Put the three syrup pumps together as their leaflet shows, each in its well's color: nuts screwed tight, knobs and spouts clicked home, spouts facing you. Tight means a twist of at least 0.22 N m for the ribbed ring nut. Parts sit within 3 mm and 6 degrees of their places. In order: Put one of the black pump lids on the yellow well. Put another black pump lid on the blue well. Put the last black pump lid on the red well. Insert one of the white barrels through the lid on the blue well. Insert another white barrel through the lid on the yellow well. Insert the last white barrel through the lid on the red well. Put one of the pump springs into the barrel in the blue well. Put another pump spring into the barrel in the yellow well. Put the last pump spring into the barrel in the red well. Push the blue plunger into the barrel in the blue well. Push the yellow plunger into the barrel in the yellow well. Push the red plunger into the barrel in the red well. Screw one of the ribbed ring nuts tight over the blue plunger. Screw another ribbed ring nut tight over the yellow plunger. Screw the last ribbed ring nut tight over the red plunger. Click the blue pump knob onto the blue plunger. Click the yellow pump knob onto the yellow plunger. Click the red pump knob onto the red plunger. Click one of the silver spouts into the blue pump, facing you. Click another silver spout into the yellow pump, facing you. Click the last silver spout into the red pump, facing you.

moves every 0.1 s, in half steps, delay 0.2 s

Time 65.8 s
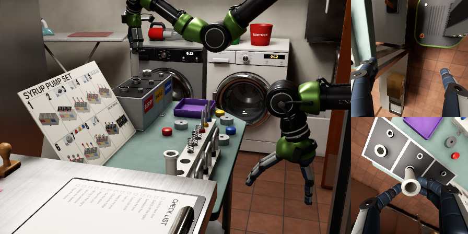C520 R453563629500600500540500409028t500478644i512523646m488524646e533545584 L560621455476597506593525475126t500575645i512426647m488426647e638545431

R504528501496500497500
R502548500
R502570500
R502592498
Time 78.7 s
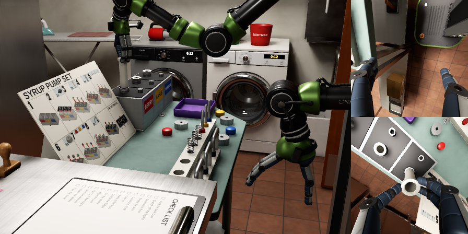C520 R445567599501600499548499412029t500477644i512523646m488524646e531546571 L560621455476597506593525475126t500575645i512426647m488426647e638545431

R502602500
R502596500500500500500
R502586498
R502566498
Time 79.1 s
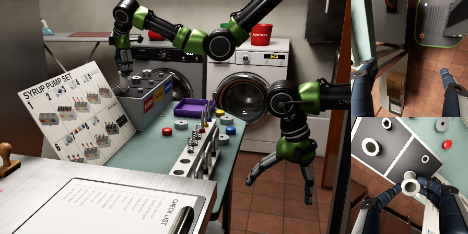C520 R445581599501600499548499412029t500477644i512523646m488524646e534550570 L560621455476597506593525475126t500575645i512426647m488426647e638545431

R502548498t500514495i500488496m500487496
Rt500505499i500496499m500495499
Rt500499500i500501500m500501500
Rt500498500i500502500m500502500
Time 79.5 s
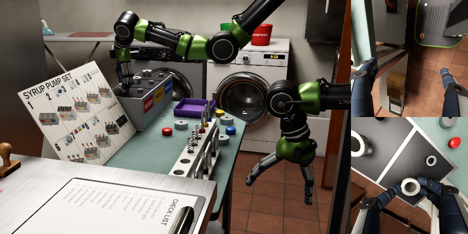C520 R445592599502600499548498412029t500477644i512523646m488524646e536552570 L560621455476597506593525475126t500575645i512426647m488426647e638545431

Rt500497500i500503500m500503500
Rt500496500i500504500m500504500
R502498500t500493500i500506500m500506500
hold
Rt500496500
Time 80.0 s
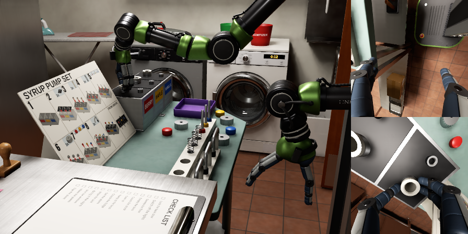C520 R445593599501600499548498412036t500473645i512527646m488527646e537552570 L560621455476597506593525475126t500575645i512426647m488426647e638545431

R502494500t500498501
R505480497
R511464494
R531452477500498500500
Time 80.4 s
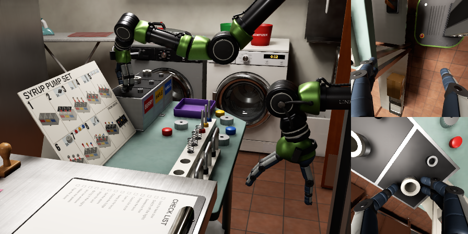C520 R445593599501600499548498412047t500467645i512531646m488532646e537552570 L560621455475597506593525475126t500575645i512426647m488426647e638545431

R554450461500496500500
R580458439500490500500
R599472425500486500500t500504500i500497500m500496500
R611488416500482500500t500505500i500496500m500495500
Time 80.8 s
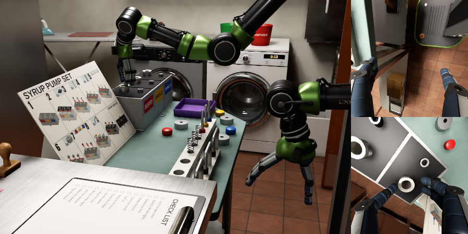C520 R449587597501600499549499413048t500467646i512531646m488532646e539554569 L560621455476597506594525475126t500575645i512426647m488426647e638545431

R616502411500480500500t500505500
R618514412500480500500t500505500i500496501m500495500
R618524412500482500500t500504500i500496501m500496500
R616530411500486500500t500501500i500500501m500500501
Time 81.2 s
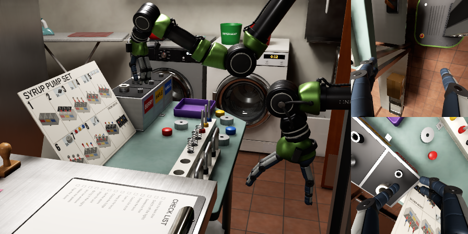C520 R464584585500600500556499417040t500471646i512528646m488528646e552564563 L560621455476597506593525475126t500575645i512426647m488426647e638545431

R616534411500488500500t500510497i500493498m500493498
R613536413500490500500t500501500i500498500m500498500
R613540413500490498500t500508498i500492498m500493498
R611542415500492498500t500497501i500501500m500501501
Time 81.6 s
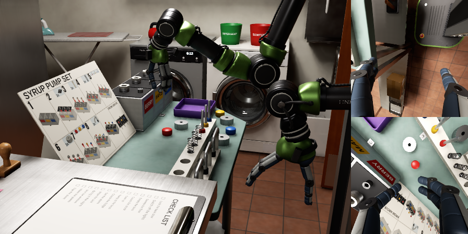C520 R482588571500600500563500422032t500476645i512525647m488525646e570571559 L560621455476597506594525475126t500575645i512426647m488426647e638545431

R609546416500492498500t500497501m500502501
R606552420498494500500i500503501
R599558425498494500500
R580558439
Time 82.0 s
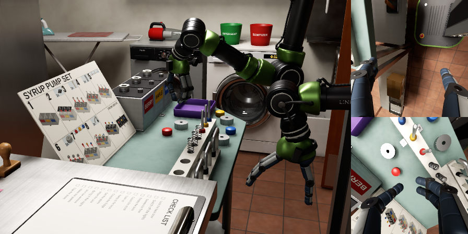C520 R499594558500600501567501425027t500478645i512522646m488522646e588575557 L560621455476597506593525475126t500575645i512426647m488426647e638545431

R557552457
R531536477498498500500
hold
R507510497
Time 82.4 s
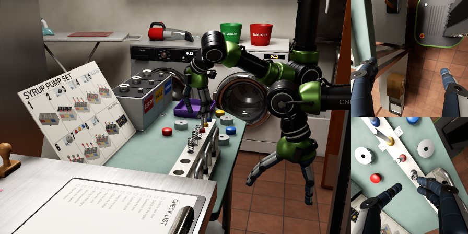C520 R513603547500600500569501427030t500476645i512523647m488523647e602575561 L560621455475597506593525475126t500575645i512426647m488426647e638545431

hold
hold
R500500500
hold
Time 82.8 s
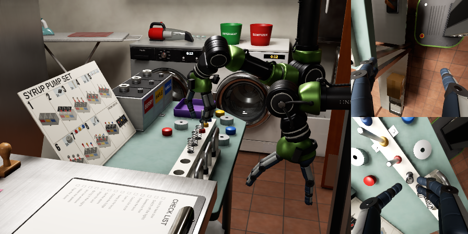C520 R515606546500600500569500428030t500476645i512523647m488523647e604575562 L560621455475597506593525475126t500575645i512426647m488426647e638545431

hold
R498500502
hold
R498500502
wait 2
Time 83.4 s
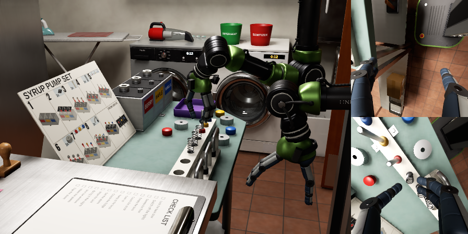C520 R514606546500600500569500428030t500476645i512523647m488523647e604575561 L560621455475597506593525475126t500575645i512426647m488426647e638545431

hold
R498518500
R498536500502500500500
R498548502
R500546502t500504500i500496500m500496500
R500534500t500505500i500490500m500495500
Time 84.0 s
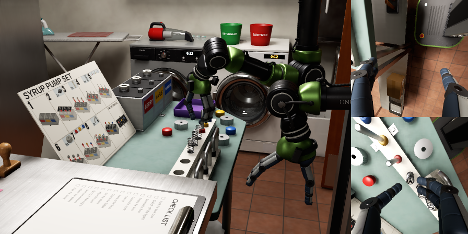C520 R514608546500600500569500428030t500476645i512523647m488523647e604575561 L560621455475597506593525475126t500575645i512426647m488426647e638545431

Rt500505500i500495500m500495500
Rt500505500i500495500m500495500
Rt500505500i500496500m500495500
Rt500505499i500496499m500496499
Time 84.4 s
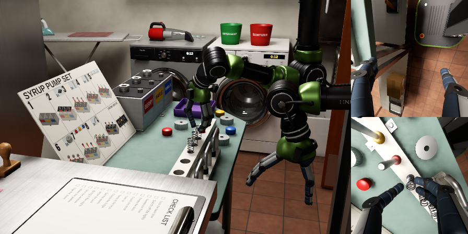C520 R514614546500600501569501428020t500480645i512517647m488519647e605575562 L560621455475597506593525475126t500575645i512426647m488426647e638545431

Rt500517493i500486495m500486495
Rt500527485i500478490m500478490
Rt500524487i500480491m500480491
R500496502t500519491i500483493m500483493
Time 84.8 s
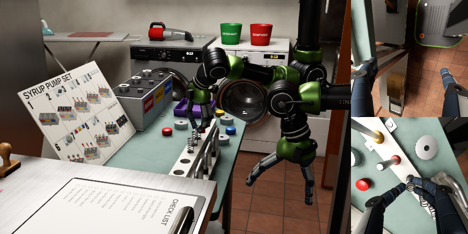C520 R514614546500600501569501428011t500486645i512514646m488515646e605575562 L560621455475597506593525475126t500575645i512426647m488426647e638545431

R500480502t500517492m500484493
R500460502t500516492i500484493
R500442502m500485493
R497432508m500485494
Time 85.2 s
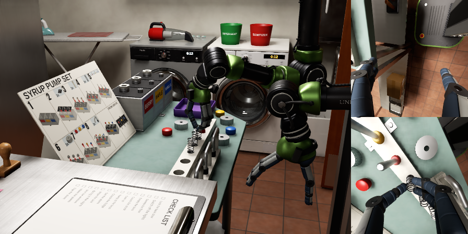C520 R514613546500600501569500428009t500487644i512513646m488514646e605575562 L560621455475597506593525475126t500575645i512426647m488426647e638545431

R484430530500504500500t500517492
R474430556500506500500t500518491i500483493m500484493
R458434586500510500500
R450434607500512500500
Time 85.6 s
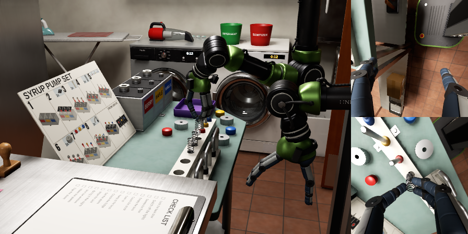C520 R513604547500600500569501427009t500487644i512513646m488514646e603575561 L560621455475597506593525475126t500575645i512426647m488426647e638545431

R444438620500514500500
R441440623500514500500
R440444627502516500500
R438446627502518500500
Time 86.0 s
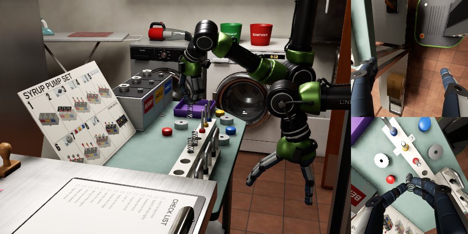C520 R506594562500600500564500424009t500487644i512513646m488514646e594575559 L560621455475597506593525475126t500575645i512426647m488426647e638545431

R440448629502520500500
R440450631502522500500
R441452634502524500500
R443456634502526500500
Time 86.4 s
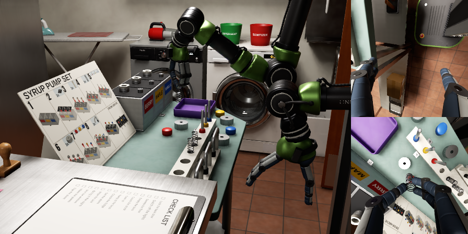C520 R496586581500600500557500418009t500487644i512513646m488514646e580574561 L560621455475597506593525475126t500575645i512426647m488426647e638545431

R443460634500524500500
R445464634500522500500
R445466636502520500500
R444468638502520500500
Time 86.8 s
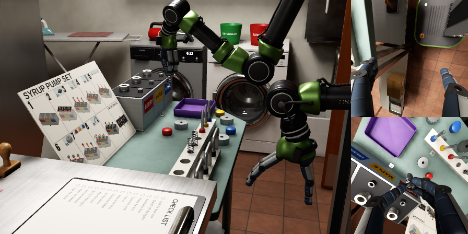C520 R487579602500600500546500411009t500487644i512513646m488514646e565569568 L560621455475597506593525475126t500575645i512426647m488426647e638545431

R444472638502518502500i500482492m500483493
R444474638502516502500
R447478637502514502500
R445480636502514502500
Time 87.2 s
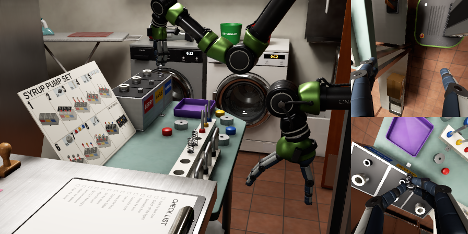C520 R478574623501600500536499407009t500487644i512513646m488514646e552562578 L560621455475597506593525475126t500575645i512426647m488426647e638545431

R445486634502514500500
R446492628502512500500
R456504606502510500500
R468512575502508502500
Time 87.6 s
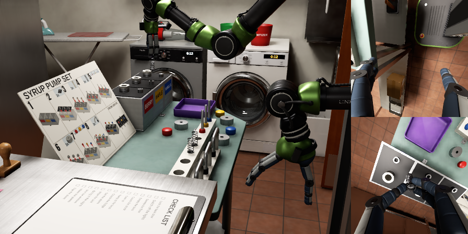C520 R469571644500600500529499404009t500487644i512513646m488514646e542551590 L560621455475597506593525475126t500575645i512426647m488426647e638545431

R484514544
R492508519
hold
hold
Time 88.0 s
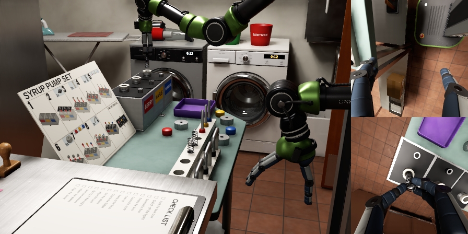C520 R462573659501600500524499403009t500487644i512513646m488514646e536542598 L560621455476597506593525475126t500575645i512426647m488426647e638545431

Rt500517492m500483492
hold
hold
hold
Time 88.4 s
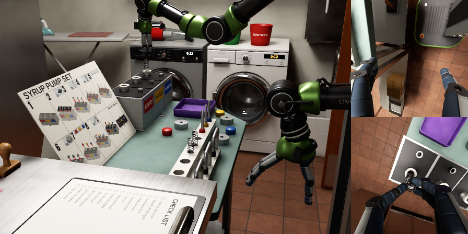C520 R462573660500600500524500403009t500487644i512513646m488514646e536541598 L560621455475597506593525475126t500575645i512426647m488426647e638545431

R503498496
R505496497
hold
R503496496
hold
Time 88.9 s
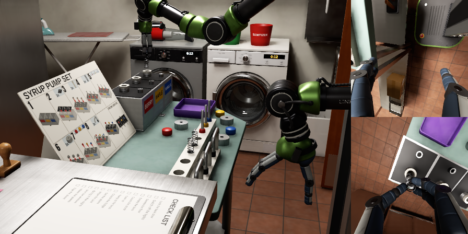C520 R462573660500600500524500403009t500487644i512513646m488514646e536541598 L560621455475597506593525475126t500575645i512426647m488426647e638545431

hold
R503506496i500481491
R505516497
R505526497
R503534496t500518492m500483492
R502552498
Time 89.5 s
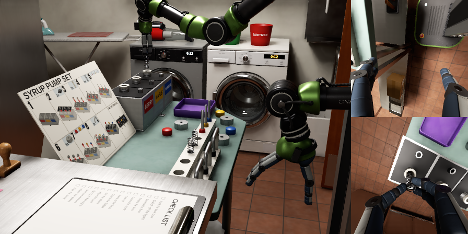C520 R462574659500600500524500403009t500487644i512513646m488513646e537542598 L560621455476597506593525475126t500575645i512426647m488426647e638545431

R502566498
R502568498t500519491
R502556498t500514494i500486494m500487495
R502534498t500505498i500495498m500495498
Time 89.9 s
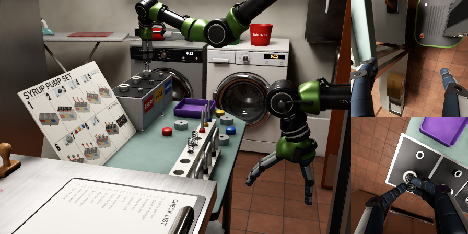C520 R463581659500600500524500403009t500487644i512512646m488513645e538544597 L560621455475597506593525475126t500575645i512426647m488426647e638545431

R502516498500500500500t500499500i500501500m500501500
Rt500498500i500502500m500502500
Rt500497500i500503500m500503500
Rt500497500i500504500m500504500
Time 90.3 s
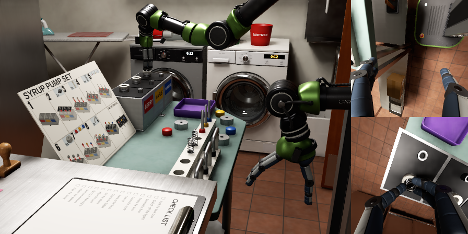C520 R463589659500600500524500403011t500485644i512513646m488514646e539545596 L560621455475597506593525475126t500575645i512426647m488426647e638545431

Rt500494500i500507500m500505500
Rt500495501
hold
Rm500502501
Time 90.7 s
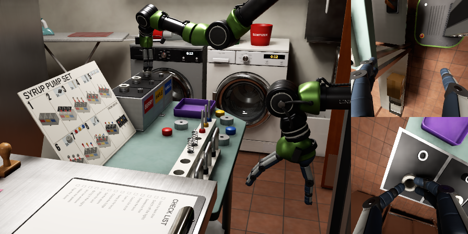C520 R463589659500600500524500403020t500481644i512518646m488519646e539545596 L560621455476597506593525475126t500575645i512426647m488426647e638545431

hold
R503494496t500499500
R504484491
R508474477500498500500
R520470445500496500500
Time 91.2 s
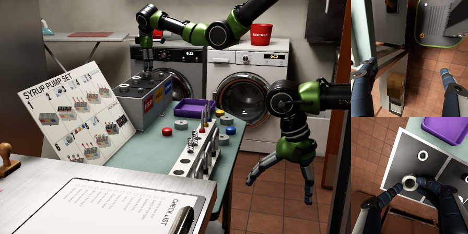C520 R463588659500600500524500403027t500477645i512522646m488522647e539545596 L560621455475597506593525475126t500575645i512426647m488426647e638545431

R533474410500494500500
R544482380500492500500
R551488363500492500500t500499500i500502500m500501499
R555496355498490500500
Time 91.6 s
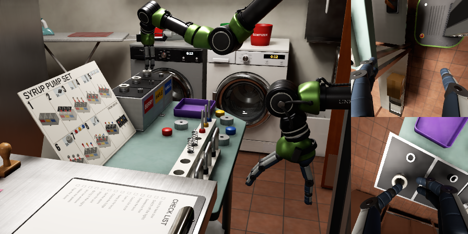C520 R465585651500600500526500403028t500477645i512522646m488522647e541549593 L560621455476597506594525475126t500575645i512426647m488426647e638545431

R555500352498490500500m500501500
R555506352498488500500t500499500
R556508350500488498500
R557510352500486498500
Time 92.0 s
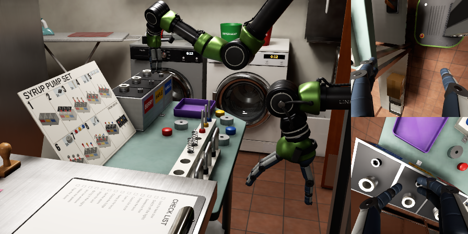C520 R474584629499600500531500405030t500476645i512524646m488523646e551560581 L560621455476597506593525475126t500575645i512426647m488426647e638545431

R557512352498486498500
R557514352498482500500
R557516352498480500500
R559520354498478500500
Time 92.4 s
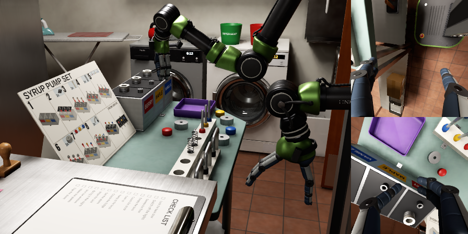C520 R482586606500600501537501407031t500475645i512524646m488523647e562568570 L560621455476597506594525475126t500575645i512426647m488426647e638545431

R561524357498478500500
R561526357498478500500
R559528356500480500500
R557530356500482500500
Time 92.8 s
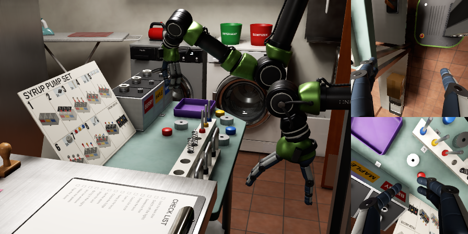C520 R491589583500600500548500412031t500475645i512524646m488523647e574572562 L560621455476597506593525475126t500575645i512426647m488426647e638545431

R557534356498484498500
R556536358498486498500
R556540360498488500500
R554544361498488500500
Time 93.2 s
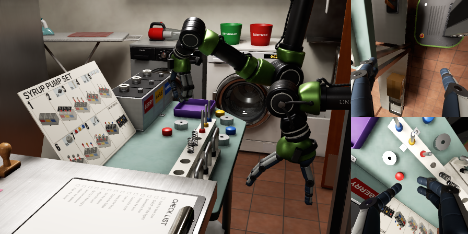C520 R500594561500600501556501417031t500475645i512524646m488523647e586575558 L560621455475597506593525475126t500575645i512426647m488426647e638545431

R552548373498490500500
R541548398498492500500
R529544428
R515532460
